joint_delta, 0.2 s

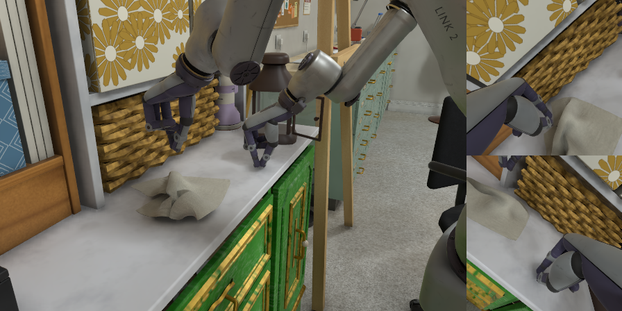R joints -31 60 98 -118 14 105, 549 178 799, 2 0 -100, 81 58 2, 0, tips 17 43 136, 23 55 138, 6 36 94, -11 28 73. L joints 22 17 125 -126 19 115, 515 413 900, 4 4 -100, -92 -39 -5, 0, tips 17 -43 137, 23 -55 138, 5 -34 92, -11 -29 79. Camera -114 682 1135, 78 -51 -36, -55 -84 -1

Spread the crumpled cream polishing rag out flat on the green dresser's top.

R482484501585500429500t499504499i500498499m500498495r500500504 L529504490425468540500t499496499i500503499m500501498r500500500
